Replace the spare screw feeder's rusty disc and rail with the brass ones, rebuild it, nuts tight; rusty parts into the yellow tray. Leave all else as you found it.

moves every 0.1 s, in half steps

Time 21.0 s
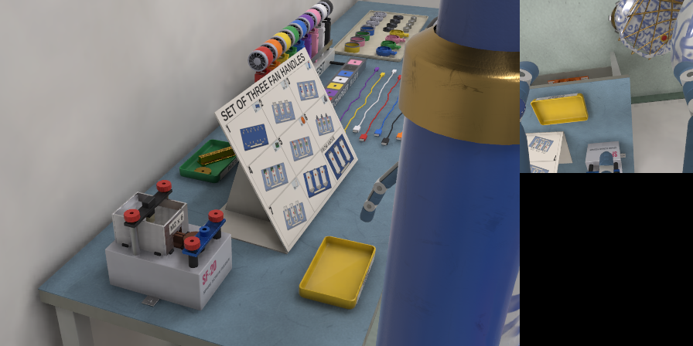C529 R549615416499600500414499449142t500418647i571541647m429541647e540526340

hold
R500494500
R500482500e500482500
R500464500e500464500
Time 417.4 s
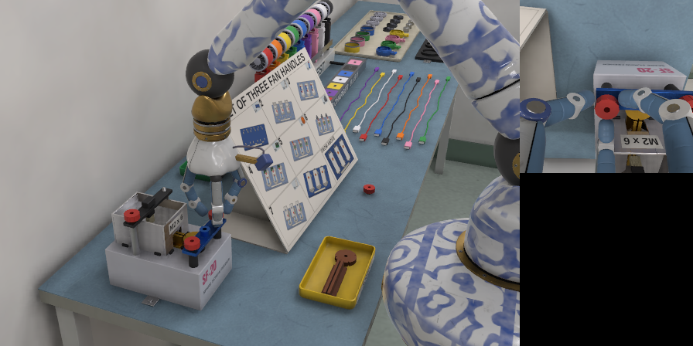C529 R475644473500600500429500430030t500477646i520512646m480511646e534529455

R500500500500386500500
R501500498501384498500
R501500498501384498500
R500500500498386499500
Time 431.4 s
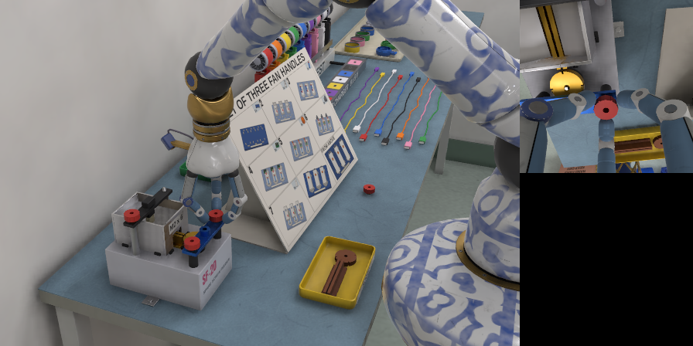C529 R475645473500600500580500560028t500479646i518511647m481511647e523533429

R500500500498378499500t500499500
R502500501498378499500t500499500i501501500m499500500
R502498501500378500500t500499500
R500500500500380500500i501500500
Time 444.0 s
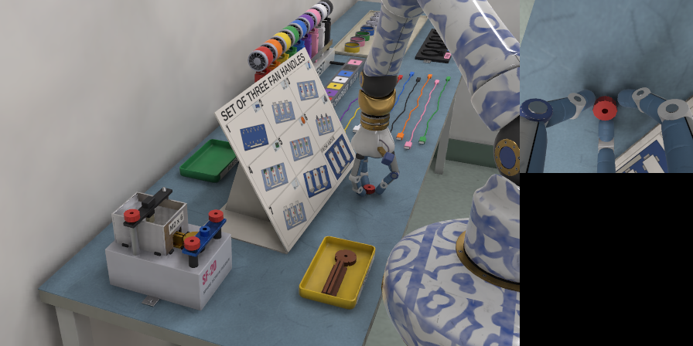C529 R554672544500600500406500534027t500479647i519511647m481511647e560547493

Rt500505500i495497500m505497500
Rt500501500i495497500m501500500
Rt500502499i497499499m503498499
Rt500507497i493496496m509495496
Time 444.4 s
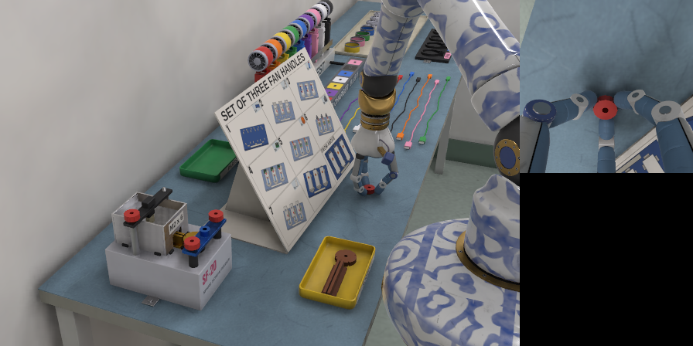C529 R554672544500600500406500534023t500480647i516509647m482510648e560547493

Rt500509496i491495494m512493494
hold
hold
R500482500500498500500i492495496
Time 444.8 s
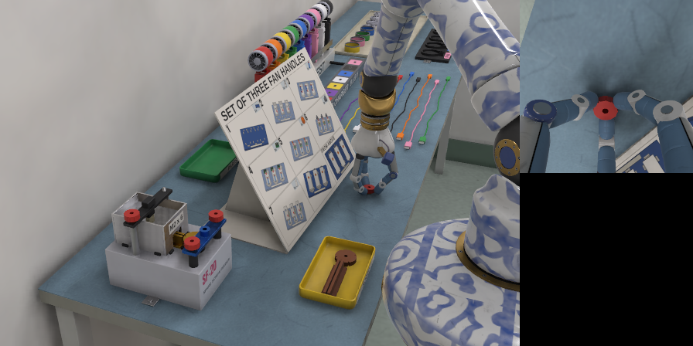C529 R554672544500600500406500534021t500481647i515509646m483510647e560547493

R500458500500492500500
R499430502500482500500
R500410500500474500500
R500394500500468500500t500508496i491496496m511492494
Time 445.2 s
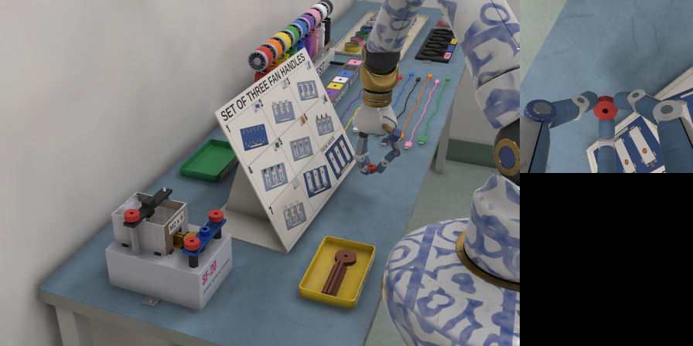C529 R554657544500600501402500521021t500481647i515508646m483510647e562538488

R499388497498466499500t500510496i490495495m512491493
R496396491498468499500t500511495i488494494m514490492
R491406479497470501500
R486422463499472502500
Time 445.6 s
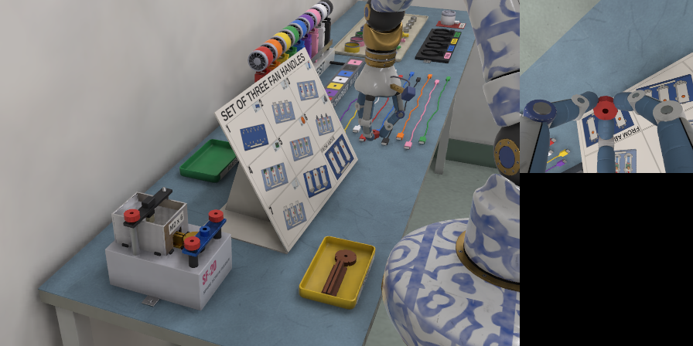C529 R553636540500600500400500498021t500481646i515509646m483509647e567527478

R480438448500474500500i488493494
R472454433498472499500
R468468419498470499500
R466482407498468499500
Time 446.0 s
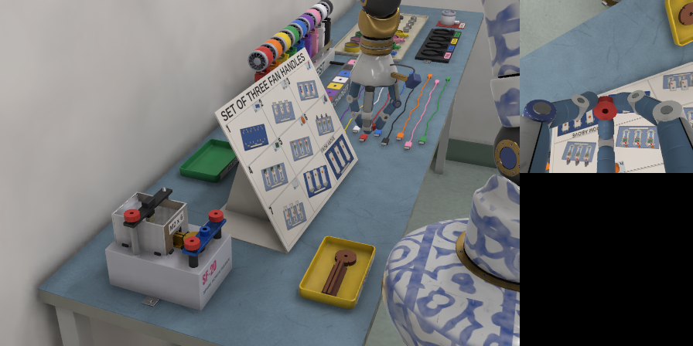C529 R548627526500600501403500477021t500481646i514509646m483509647e569518465

R462492398498468499500t500509496i491494496m512492494
R460498392497466501500t500511496i489494495m514491493
R459500390497464501500t500511495i489493494m515491492
R461500391497464501500i488493494
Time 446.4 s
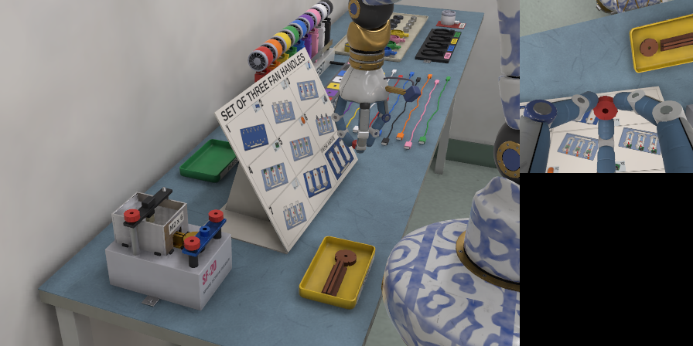C529 R540627503500600501411500454021t500481647i515508646m483509647e571511452

R460500392498464499500
R454500400498466499500
R449500409497468501500
R441500423497470501500
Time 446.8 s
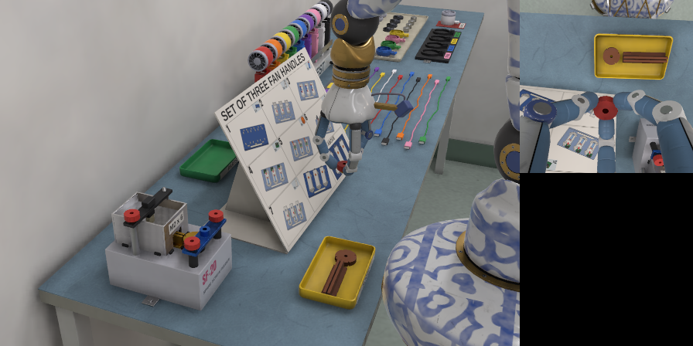C529 R530627483501600501425501434021t500482646i515508646m484510647e572509442

R433500439499472502500
R421500457499472502500
R413500476497472501500
R403500495497470501500t500510496i490494495m513491493
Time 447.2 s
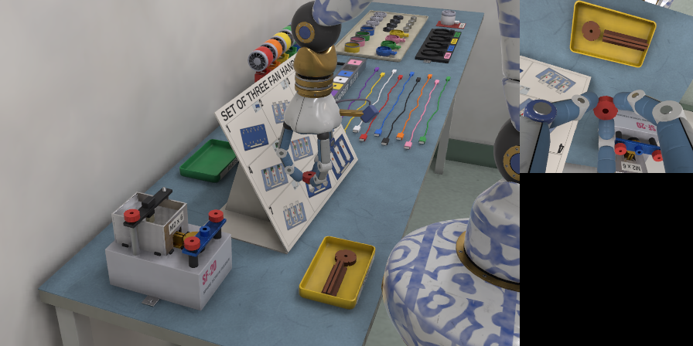C529 R514627475501600500440500420021t500482646i515508646m483510647e566510443

R394502507499468502500t500511495i488493494m514490492
R389502516499466502500
R388500519500466500500
R387500524502466501500
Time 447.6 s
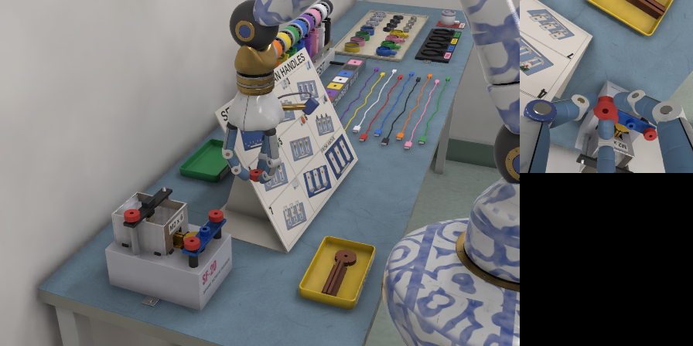C529 R491627478501600500462500408020t500482646i515509646m483509647e553517452

R386502523501464503500
R386502523501464503500
R385504524501464503500
R388508522501466503500
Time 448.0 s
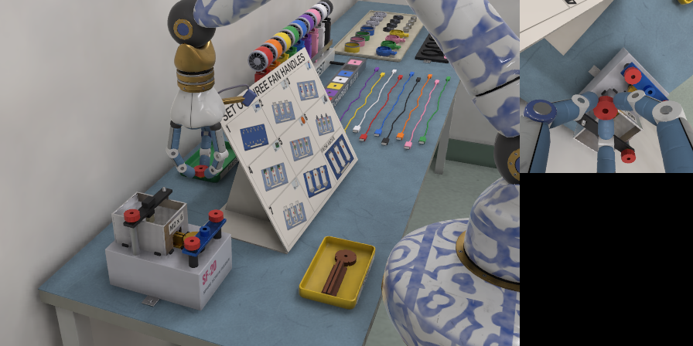C529 R467627482501600500487500401020t500482646i515509646m483509647e538529459

R398516520501468503500
R423526517501474503500
R452532513502482501500
R478522507502490501500
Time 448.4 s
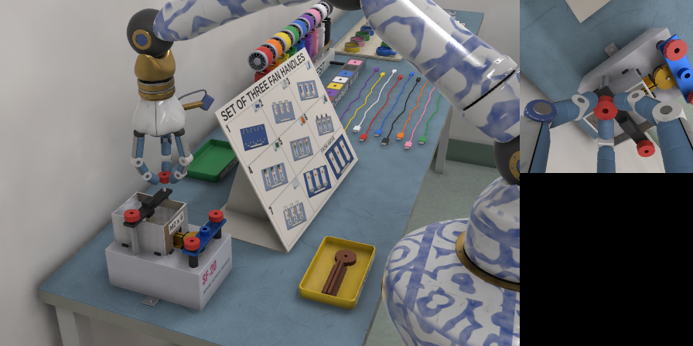C529 R453632485501600500504500400020t500482646i515509646m483509647e526543463

Rt499509496i491494496m513492493
Rt499508497i493496497m510493495
Rm511493494
hold
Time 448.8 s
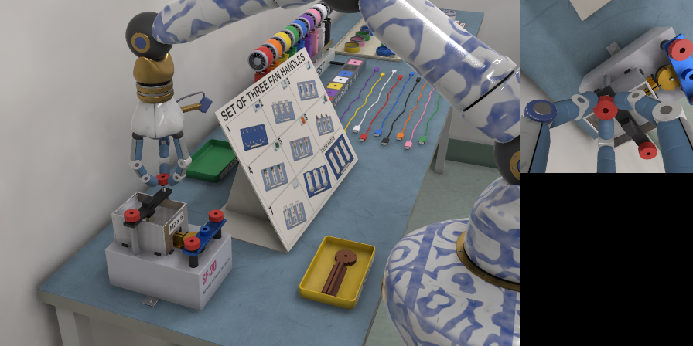C529 R452633485500600500504500400021t500481647i515509646m483509647e525544463

hold
R500502500
R499504497
R499504497
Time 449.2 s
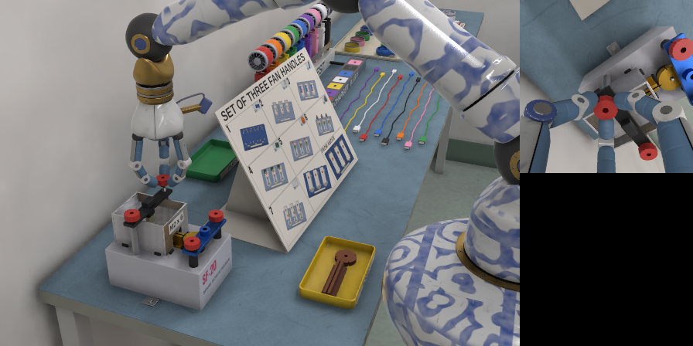C529 R452633485500600500504500400021t500481647i515509646m483509647e525544463

R500504500
R500510500
R500514500
R500510500
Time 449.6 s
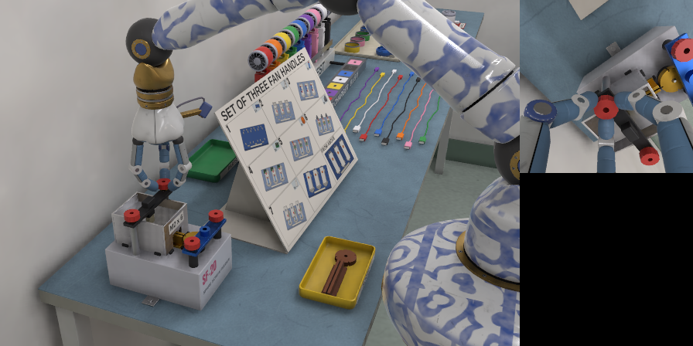C529 R452635485500600500504500400021t500481647i516509647m484509646e525545463

R500504500
Rt499509496i491493495
Rt499510495i489492494m512492494
R500502500500508500500t499513494i486491492m515490492
R500502500500546500500t499514493i484490491m517489490
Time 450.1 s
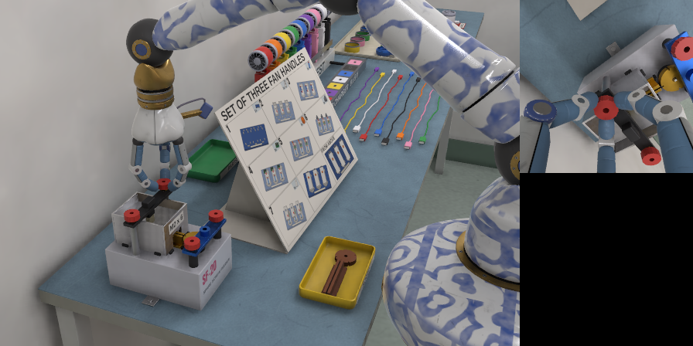C529 R452635485500600500502500400020t500482646i516509646m484509646e525545463

R500502500500588500500
R500502500500612500500
R500502500502618501500
R500502500502620501500
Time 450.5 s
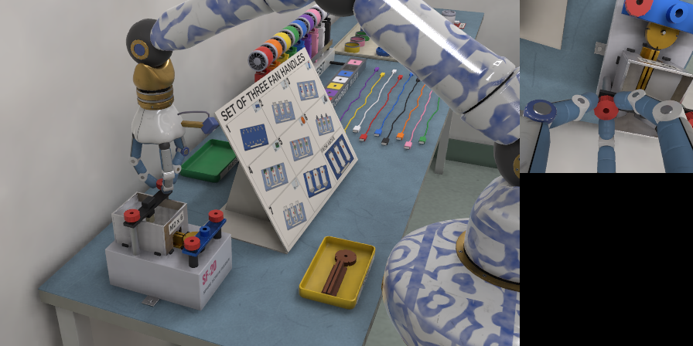C529 R452635485500600500429500430020t500482646i515508646m484509646e523544459

R500502500502620501500
R500502500500618500500
R500502500500618500500
R500502500502618501500
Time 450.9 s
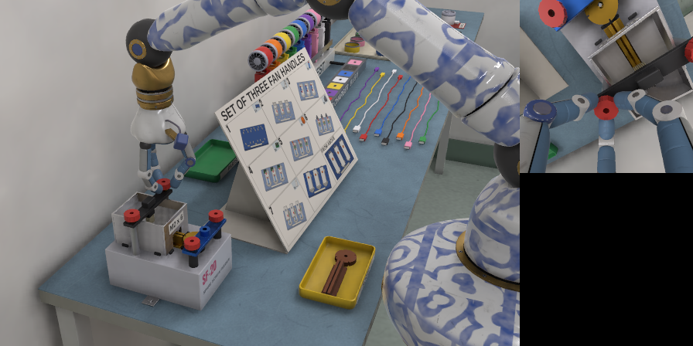C529 R452636485500600500400500507020t500482646i515508646m484509646e521544454

R500502500502618501500
R500502500502620501500
R500502500502620501500
R500502500502618501500
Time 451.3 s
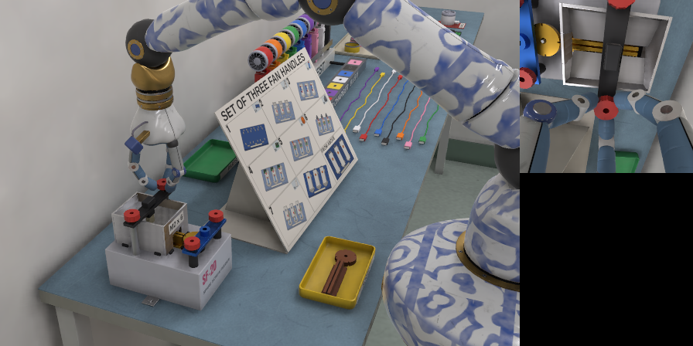C529 R452636485500600500439500579020t500482646i515508646m484509646e519544449

R500502500502618501500
R500502500502618501500
R500502500501618503500
R498502499501620503500
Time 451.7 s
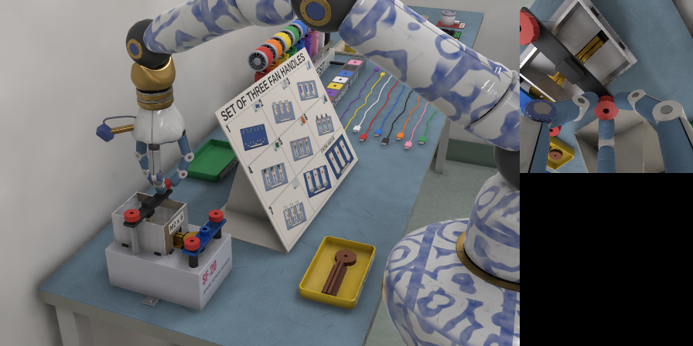C529 R452636485500600500518500598020t500482646i515508646m484509646e516545445

R498502499500620500500
R498502499500618500500e484514471
R498502499502618501500
R499502497502618501500
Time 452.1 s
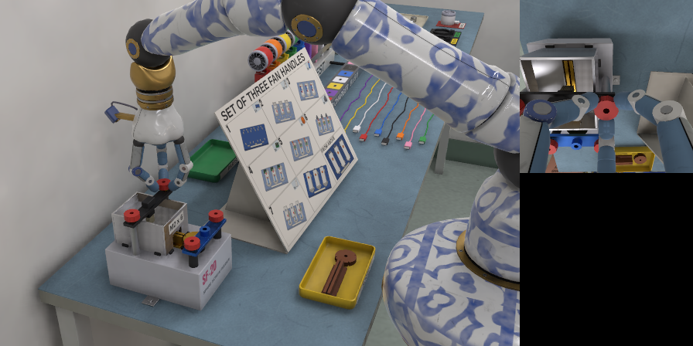C529 R452636485500600500585500552020t500482646i515509646m484509646e513547439

R498502499502618501500i483490491m516489491
R498502499502618501500
R498502499502612501500
R498498499500572500500
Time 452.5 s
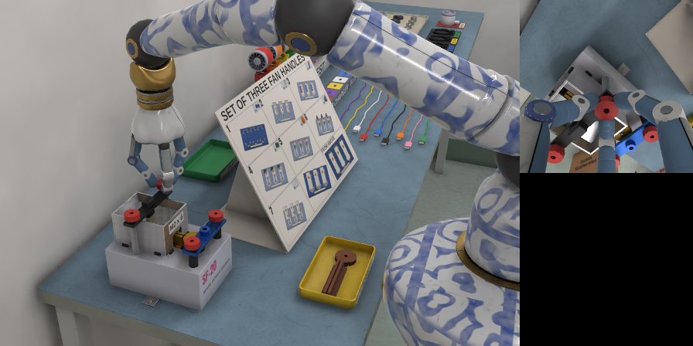C529 R452636485500600500597500476020t500482646i515509646m484509646e511550435

R499494497500528500500
hold
Ri483489490
R498496499
hold
R500500500
hold
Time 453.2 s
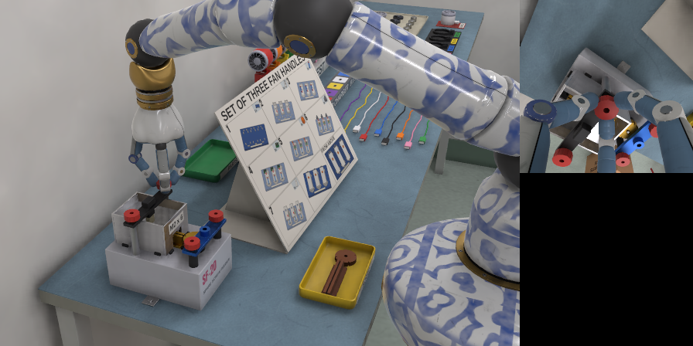C529 R452636485500600500596500471020t500482646i515509647m484509646e511550435

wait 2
R498496499t500511495i485491491m514490492
Rt500505498i493496497m506496497
R498496499t500499500i501500500m499500500
R498496499500492500500t500499500i501500500m499500500
R498496499500454500500t500498500i501500500m499501500
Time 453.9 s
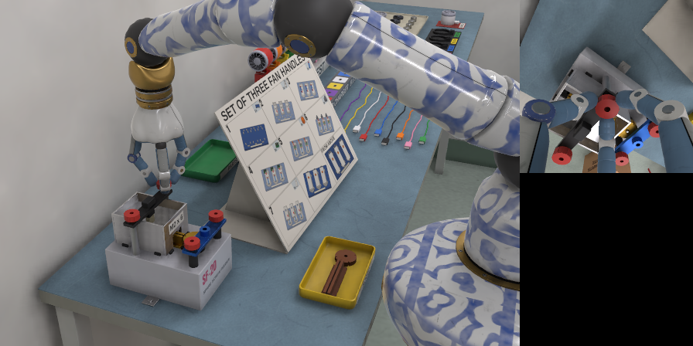C529 R452635484500600500597500476024t500481646i518510647m483510647e511550435

R500498500500410500500t500498500i501500500m498501500
R500500500498388499500i501500499
R500500500498382499500i501500499
R500502500498382499500
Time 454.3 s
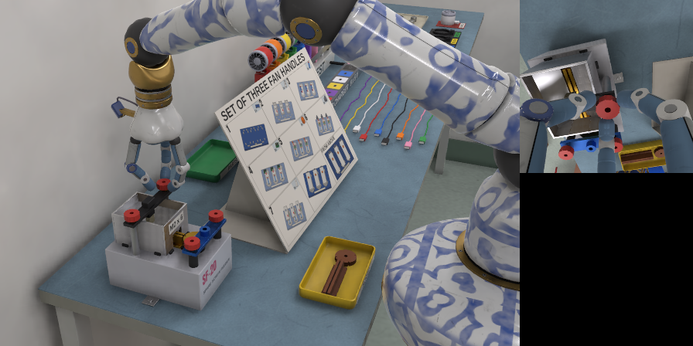C529 R452635484500600500585500552027t500479646i519510647m481511647e513548439

R502500501498382499500t500499500i502501500
R500500500498382499500i501501500m499500500
R500500500498382499500t500499500
R502500501498382499500t500499500
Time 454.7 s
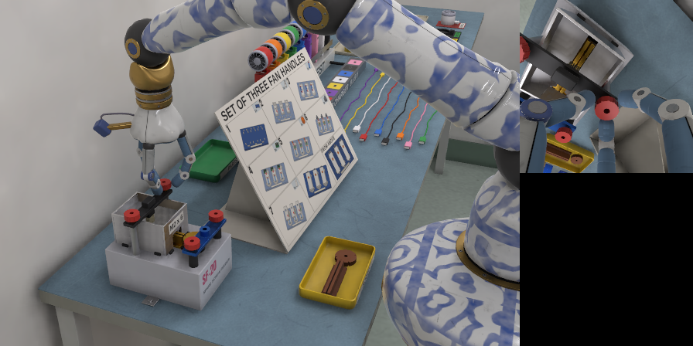C529 R452635484500600500517500599029t500478646i520511647m480511647e516546443

R502500501498382499500
R500500500498382499500
R500500500498382499500
R500500500498382499500
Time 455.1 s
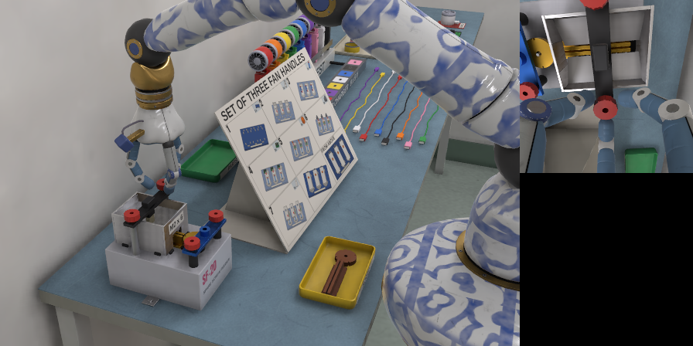C529 R452635485500600500446500584030t500477646i520511647m480511647e518544448

R502500501498382499500
R502500501500382500500
R500500500498382499500
R501500498498382499500
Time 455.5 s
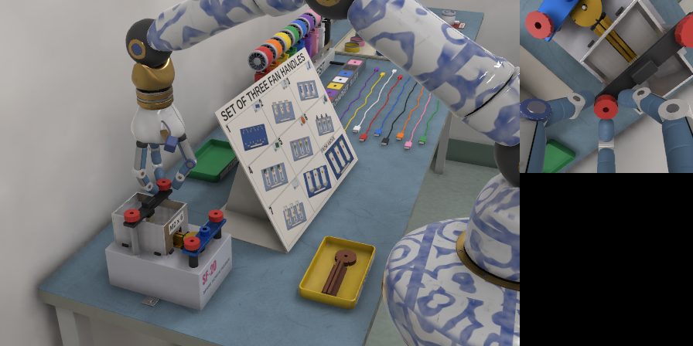C529 R452635485500600500400500504030t500477646i520511647m480511647e520543453

R500502500498382499500
R500500500500382500500
R500500500498382499500
R500500500498382499500
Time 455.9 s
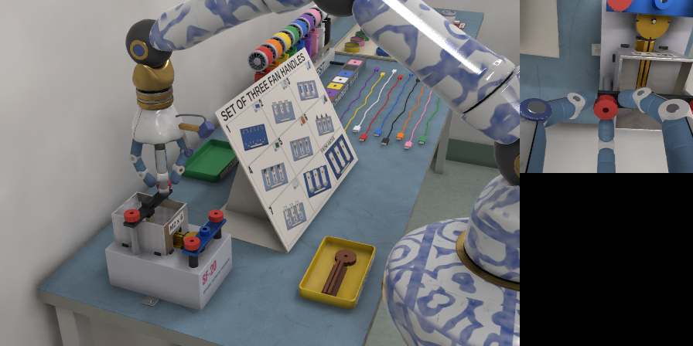C529 R452636485500600500431500427030t500477646i520511647m480511647e523544459

R502500501498382499500
R503500499500382500500
R501500498500380500500
R500502500498382499500e507506517
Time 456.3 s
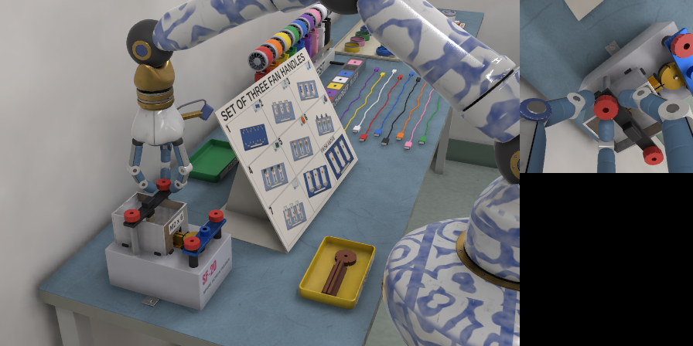C529 R452636485500600500510500400030t500477646i520511647m480511647e525544464

R500502500498382499500
R500500500500382500500
R502498501500390500500
R500500500500428500500
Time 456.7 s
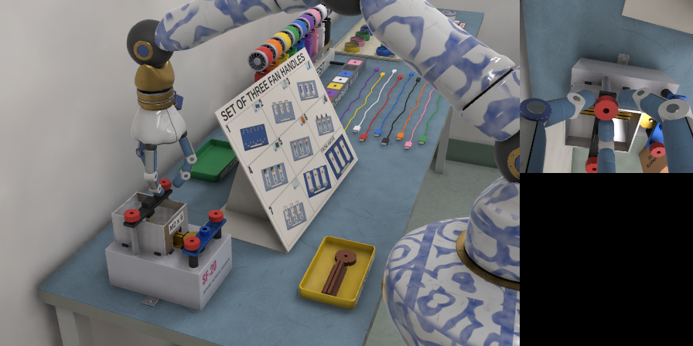C529 R452636485500600500578500437030t500477646i520511647m480511647e526546468

R500500500
hold
hold
R502498501t500504500i496498500m505497500
R500496500
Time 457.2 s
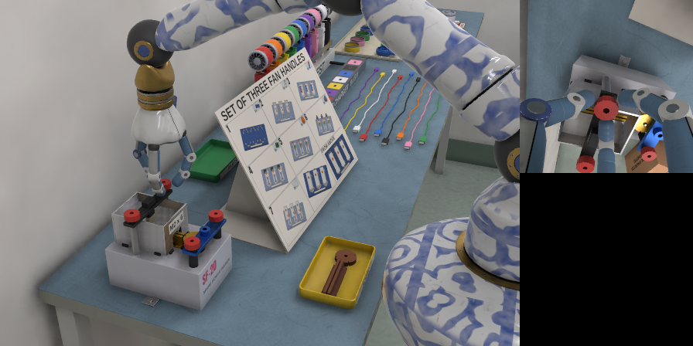C529 R452636485500600500581500441028t500478646i519511647m481511647e527546468

Rt500504500i496498500
Ri496497500m501500500
Rt500503499i496498498m505497498
R502500501500508500500t500508496i490494494m511493494
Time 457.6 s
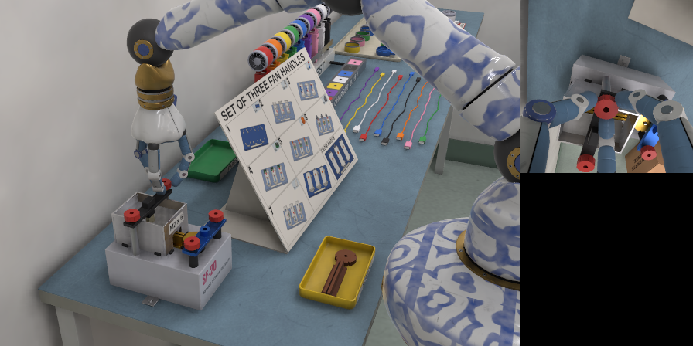C529 R452635485500600500581500441022t500481647i516509647m484510647e527546468

R500500500500548500500t500510495i487493492m514491492
R500500500500590500500i488493494
R500498500500612500500t500510496m514492493
R500498500500616500500t500511495i486493493m515491492
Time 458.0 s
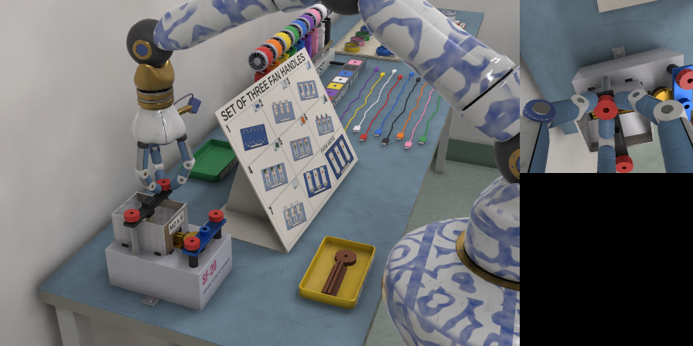C529 R452636485500600500530500405020t500482646i516508646m485509646e526545465

R500498500502618501500t500512494i484492491m517490490
R502498501502620501500t500513494i483491491m517489490
R502498501502620501500
R502498501500618500500i483492491m517488490
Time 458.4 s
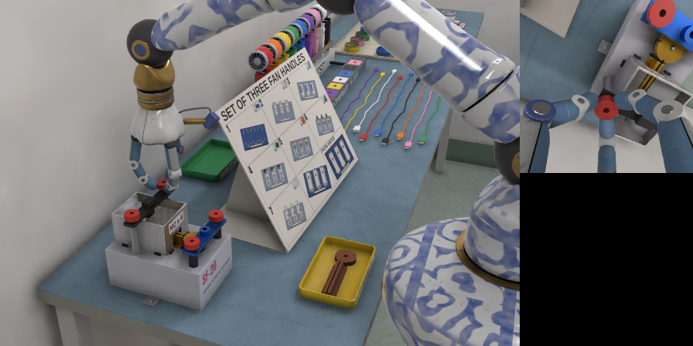C529 R452636485500600500448500415020t500482646i516509646m485509646e524544460

R502498501500618500500
R500498500500618500500
R500498500502618501500
R502498501502618501500
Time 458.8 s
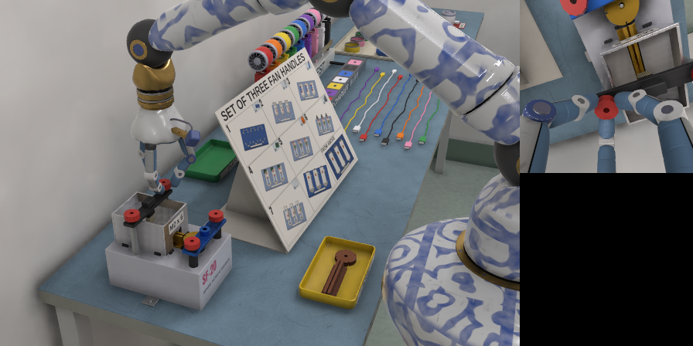C529 R452636485500600500401500483020t500482646i515509646m485509646e521543455

R502498501502618501500
R500500500500620500500
R500500500500620500500
R500498500502618501500
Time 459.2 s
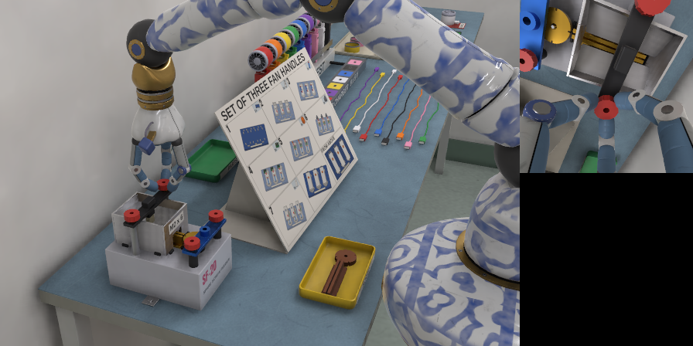C529 R452636485500600500423500563020t500482646i516509646m485509646e519544451

R500498500502618501500
R502500501502618501500
R502500501502618501500
R500498500502618501500
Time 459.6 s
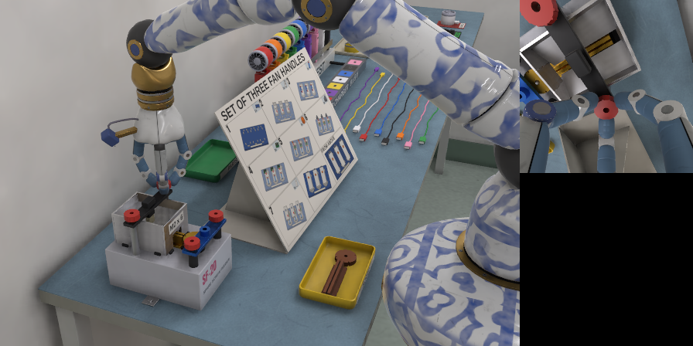C529 R452636485500600500496500600020t500482646i516509646m485509646e517544446

R500498500500618500500
R500500500502618501500
R500500500502618501500
R500498500502620501500
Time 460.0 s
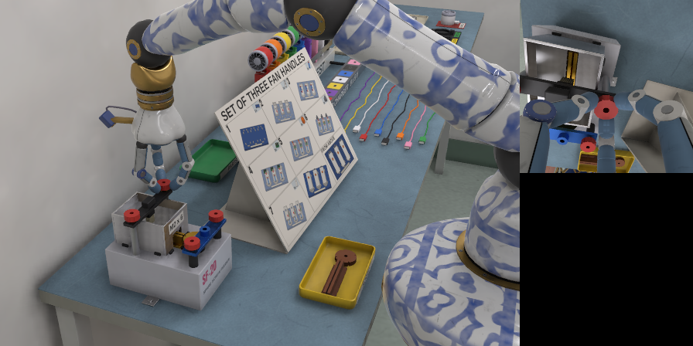C529 R452636485500600500573500569020t500482646i515509646m485509646e514546441

R500500500502620501500
R500500500502618501500
R500498500502618501500
R500500500502610501500
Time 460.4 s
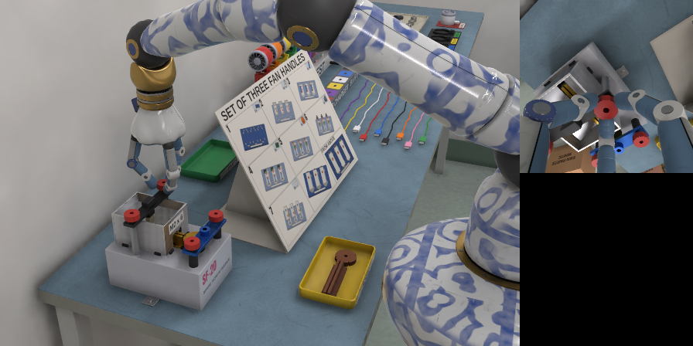C529 R452636485500600500600500501020t500482646i515509646m485509647e512549437

R500500500502572501500
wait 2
R500498500500500500500
hold
Rt500510496i487494494m513491493
Rt500503499i495498498m504497498
Rt500499500i501500500m499500500
Rt500499500i501501500m499501500
